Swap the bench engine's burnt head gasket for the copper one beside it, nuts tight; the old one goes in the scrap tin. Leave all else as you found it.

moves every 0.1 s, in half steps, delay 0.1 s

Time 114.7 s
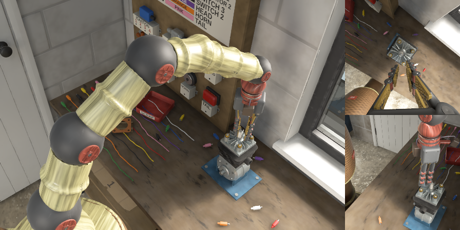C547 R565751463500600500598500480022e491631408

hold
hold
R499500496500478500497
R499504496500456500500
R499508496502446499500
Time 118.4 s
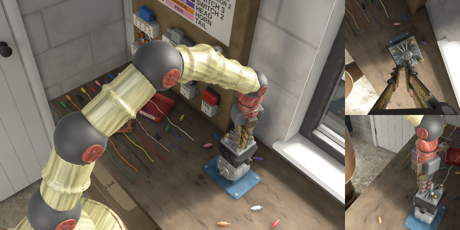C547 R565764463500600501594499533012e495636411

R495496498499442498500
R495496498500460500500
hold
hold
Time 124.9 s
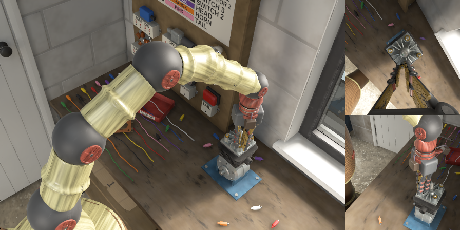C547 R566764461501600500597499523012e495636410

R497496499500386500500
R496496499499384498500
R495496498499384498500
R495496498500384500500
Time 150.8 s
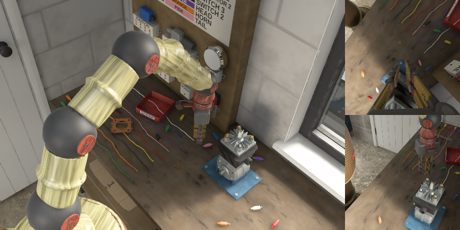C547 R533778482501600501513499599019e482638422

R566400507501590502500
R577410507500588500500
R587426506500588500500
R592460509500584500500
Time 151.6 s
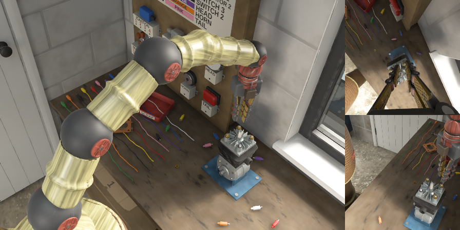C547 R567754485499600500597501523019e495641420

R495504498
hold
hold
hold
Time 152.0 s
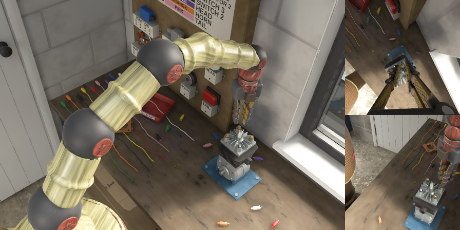C547 R567757485501600500598499522019e496642421

hold
hold
hold
hold
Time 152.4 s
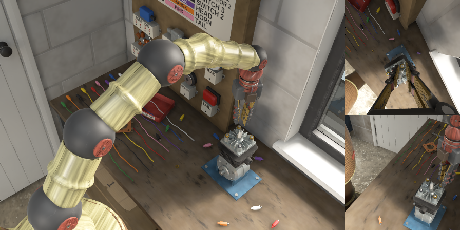C547 R568757485501600500598499522019e496643421

hold
R497496497
R495494498
hold
hold
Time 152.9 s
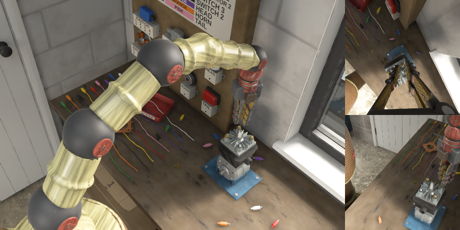C547 R567757485501600500598499522019e496642421

hold
R497510499500506500500
R499524498501510502500
R499530496501508502500
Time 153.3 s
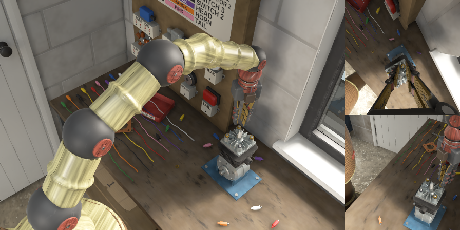C547 R567759485500600500598500519019e496643421

R497524497
R495512498
hold
hold
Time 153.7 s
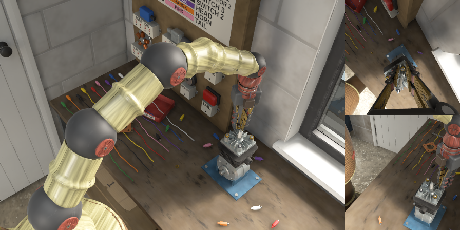C547 R567764485500600500599500517019e498645422

R497496499500500500481
hold
hold
hold
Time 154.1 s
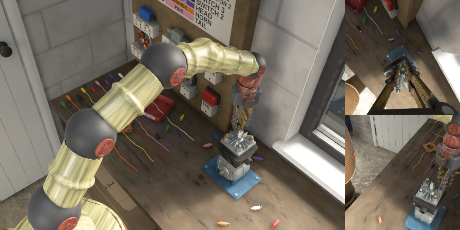C547 R567764485499600500599501517019e498646422

hold
hold
hold
hold
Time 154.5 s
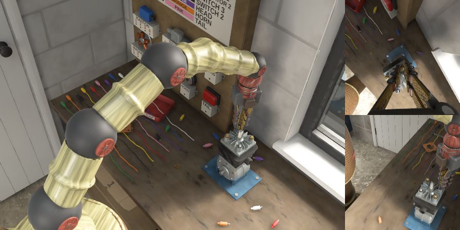C547 R567764485500600500599500517013e498645422

hold
hold
R495494498500492500500
R494494496500480500500
R494494496500470500500
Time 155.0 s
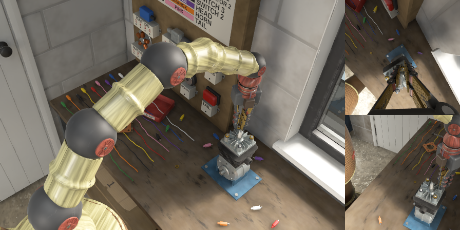C547 R567764485500600500598500519012e497645422

R494494496500464500500
R494494496500450500500
R492494496500440500500
R494494496500460500500
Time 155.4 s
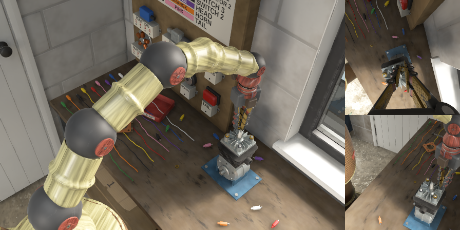C547 R567764485500600500589500546012e497645422

R494494496500486500500
hold
hold
R494494496500454500500
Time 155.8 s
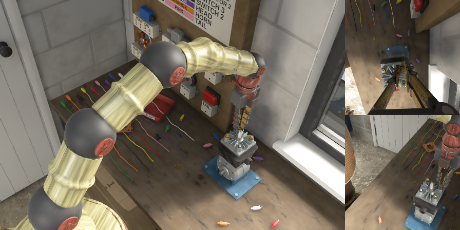C547 R567764485500600500579500561012e497645422

R493494492499408498500
R493494492499392498500
R493494492500390500500
R495494491500390500500
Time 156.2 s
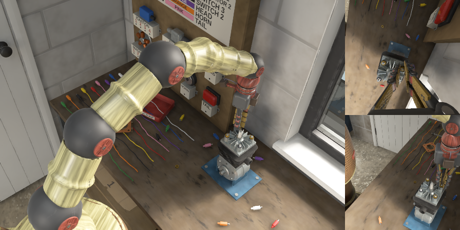C547 R566764484501600500537499593012e497644421

R497494491500390500500
R497494491499390498500
R497494492499390498500
R499494492499390498500
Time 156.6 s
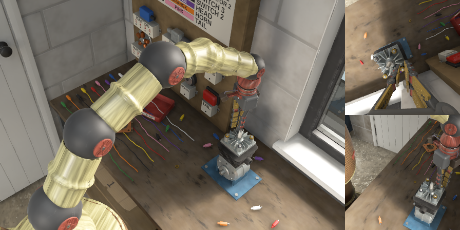C547 R566764483500600501457499590012e497644421

R500494494499390498500
R500494494499390498500
R501494496499388498500
R501494496499388498500
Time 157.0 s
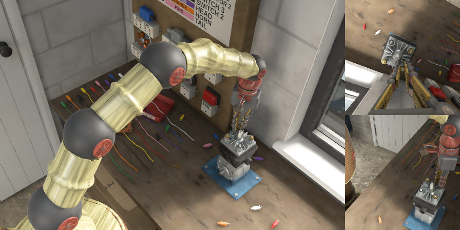C547 R567764482500600501405500530012e497644420

R501494497499390498500
R499494498499390498500
R500494500499390498500
R498494501499390498500
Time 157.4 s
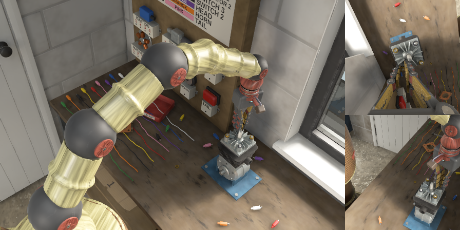C547 R568764482499600501413500450012e498645421

R498494501501390497500
R496494501501388497500
R496494501501388497500
R494494502499390498500
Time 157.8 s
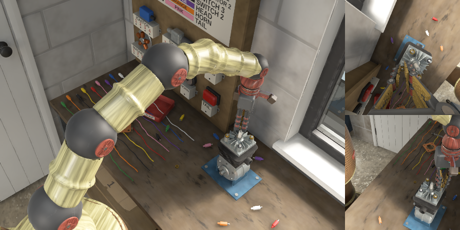C547 R569764483500600500478500402012e498645421

R494494500499398498510
R496494499500432500508
R495494498500472500500
hold
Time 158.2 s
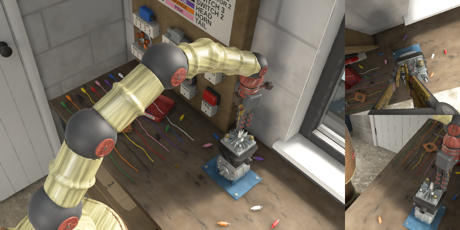C547 R569764484500600500547500412013e498645422

R495496498500510500500
R492498496501552502500
R490498495501594502500
R492496496500612500500
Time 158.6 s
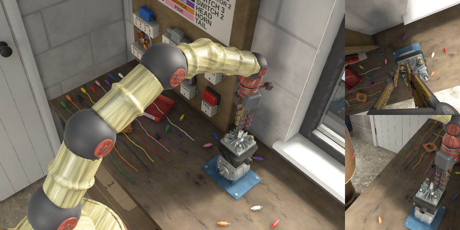C547 R568763484500600500532500405020e498645422

R495496498498614501500
R497496497499614503500
R499496498501616502500
R499496498500616500500
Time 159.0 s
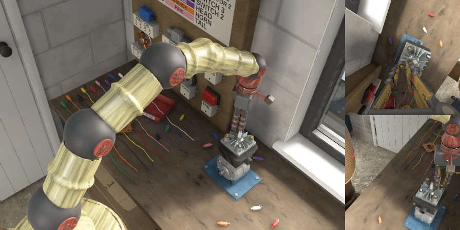C547 R567764483500600500450500414020e497645421

R497496497500616500500
R495496498500614500500
R496496499499614503500
R497496499499616503500
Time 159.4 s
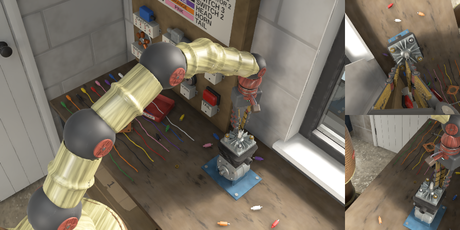C547 R567764483500600500401501483020e497645421

R499496498500616500500
R497496499500616500500
R495496498501616502500
R497496497501614502500
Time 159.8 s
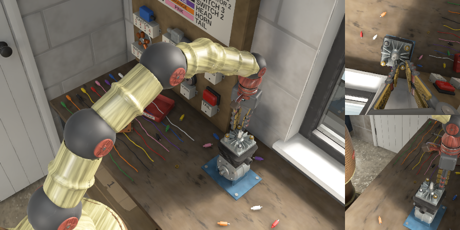C547 R567764483500600500432500573020e497645421

R497496499500614500500
R497496499500616500500
R497496499501616502500
R497496499501616502500
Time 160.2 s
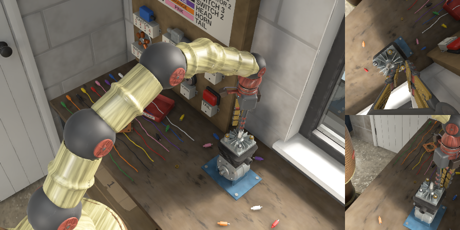C547 R567764483500600500501500600020e497645421

R497496499498614501500
R497496497498614501500
R497496497500616500487
R497496499501616502500
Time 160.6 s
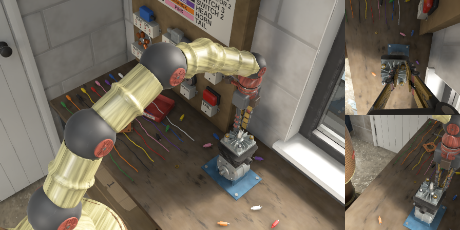C547 R568764483500600500577500564020e498645422

R496496499501608502500
R497496499500566500500
R497496497499522498500
hold
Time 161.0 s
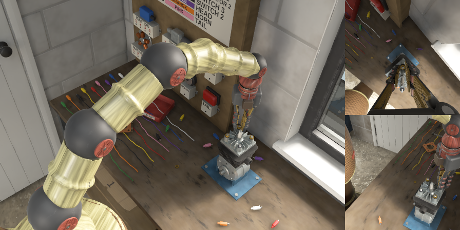C547 R568764483500600500600500497014e498645421

R495496498500500500500
hold
hold
R495496498500452500500
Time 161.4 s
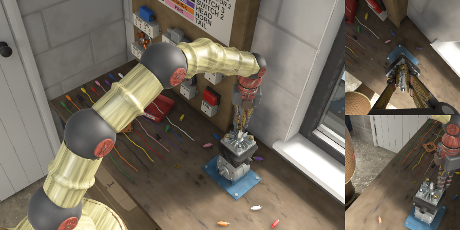C547 R568764483500600500600500495012e497645421

R495496498502402499500
R495494498502384499500
R495494498499384498500
R495494498499384498500
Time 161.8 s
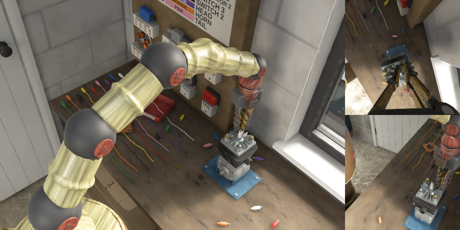C547 R568764483500600501587500550012e497645421

R495494498500382500500
R495496498500382500500
R495496498500382500500
R494496496500384500500
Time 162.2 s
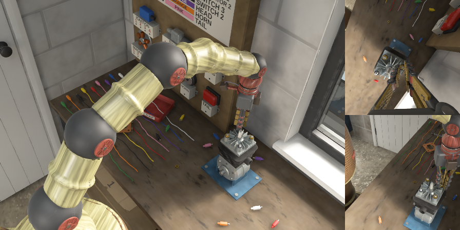C547 R568764483500600500517500598012e497645421

R494496496500384500500
R494496496499382498500
R494496496499382498500
R494496496499382498500
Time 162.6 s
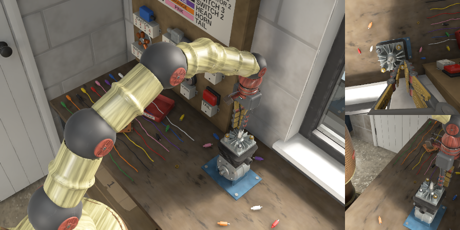C547 R568764484500600501436500577012e497644421

R494496496498384501500
R494496496497384499500
R494496496499382498500
R496496495499382498500
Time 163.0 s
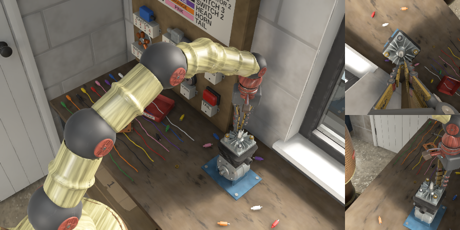C547 R568763484500600501400500500012e497645421

R496496495499384498500
R496496495499384498500
R496496495499382498500
R496496495499382498500
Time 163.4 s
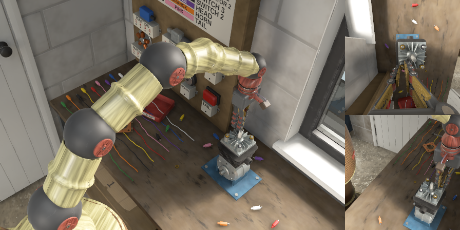C547 R567763484500600501435501424012e497645421

R496496495499382498500
R497496497499384498500
R497496497499392498510
R497496497499428498508
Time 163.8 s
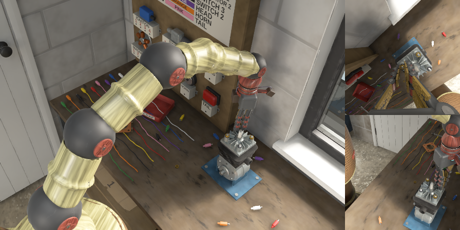C547 R567763483500600501517501401012e497645421

R497496497500472500500
hold
R497496497500510500500
R497494499500552500500
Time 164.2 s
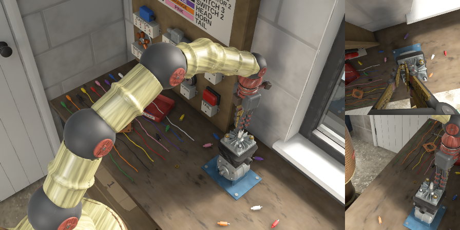C547 R567763483500600500547501412015e497645421

R497496499500594500500
R497496499500612500500
R497496499498614501500
R497494499499616503500
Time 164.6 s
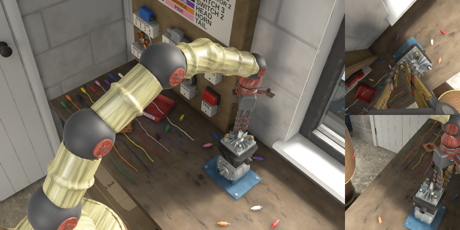C547 R567763483500600501491501400020e497645421

R497496499501616502500
R497498497500616500500
R497496497500614500500
R497496499500614500500
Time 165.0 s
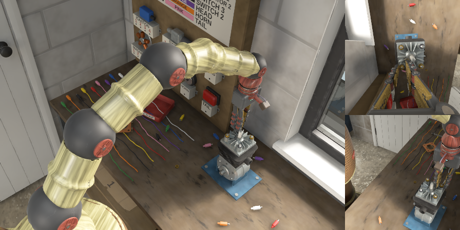C547 R567763483500600500418500443020e497645421

R497496499499616503500
R497496499499616503500
R497496499500616500500
R497496497500614500500
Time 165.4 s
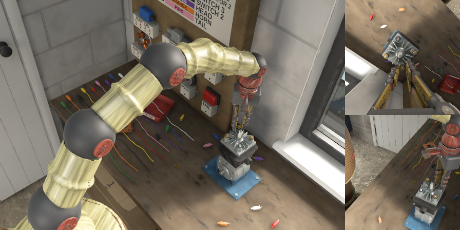C547 R567763483500600500404500527020e498645421

R497496497501614502500
R497496499501616502500
R497496499500616500500
R497496499498616501500
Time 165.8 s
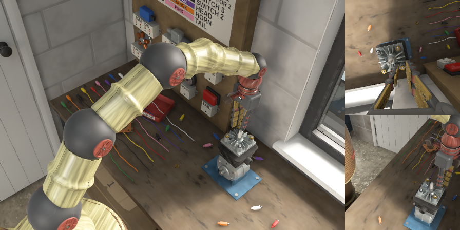C547 R567763483500600501458499591020e497645421

R496496499501614502500
R497496499501614502500
R497496497500616500500
R497496497500616500500
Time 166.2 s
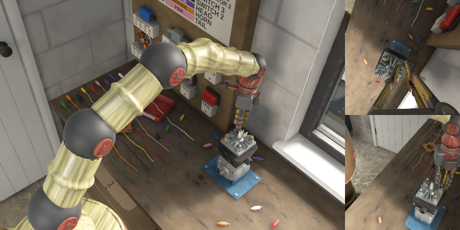C547 R567763483500600500543500590020e497645421

R497496497501616502487
R497496499501616502500
R497496499498606501500
R497496499498566501500
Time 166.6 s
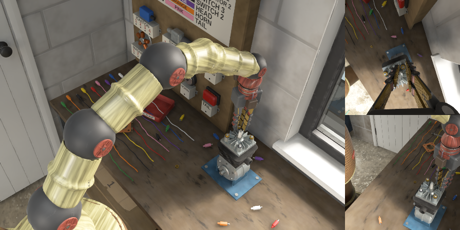C547 R567763483500600501597500525020e497645421

R497496499500524500500
hold
hold
hold
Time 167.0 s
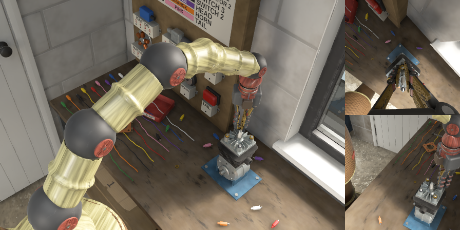C547 R568763483500600500600500495013e498645421

hold
R495496498500450500500
R495496498501402497500
R495496498501386497500
